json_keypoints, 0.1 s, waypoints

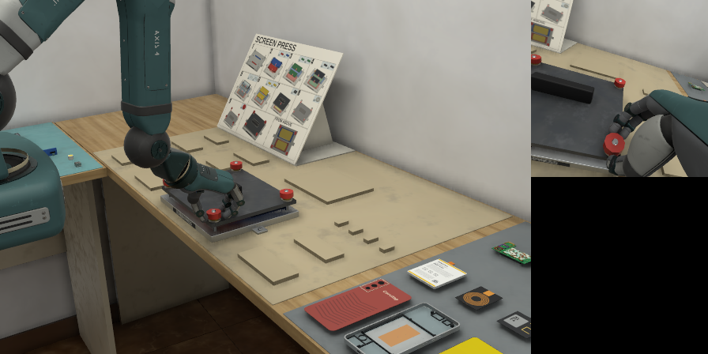R 458 107 55, 14 38 -91, 96 -29 2, 27, tips 7 27 122, 25 66 125, 6 71 125. Base. Camera -45 -924 568, 48 80 -36, 85 -53 -3
{"arm": {"points": [441.5, 61.8, 164.8, 435.7, 114.1, 54.4, 480.4, 100.6, 55.6], "thumb": [6.9, 27.2, 122.5], "index": [25.2, 66.5, 124.7], "middle": [5.9, 71.0, 124.8]}, "base": [0.0, 0.0, 0.000]}

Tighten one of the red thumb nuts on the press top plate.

{"arm": {"points": [456.5, 107.7, 176.0, 434.7, 104.4, 55.4, 483.2, 115.0, 56.6], "thumb": [11.1, 24.7, 123.5], "index": [24.2, 68.9, 124.5], "middle": [6.2, 70.3, 125.1]}, "base": [-0.5, 0.0, 0.000]}
